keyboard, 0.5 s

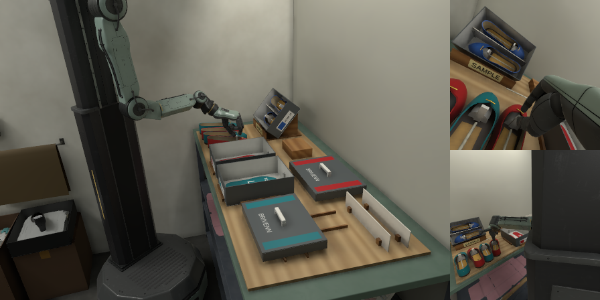R 10 680 1693, 24 97 1, 97 -24 -6, 3, tips 20 40 148, 21 72 150, 8 52 90, -13 48 80. Base. Camera 767, -3 41 91, 100 7 0

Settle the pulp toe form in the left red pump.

> f10 s1 x2 thumb 0 2 0 index 0 -2 0
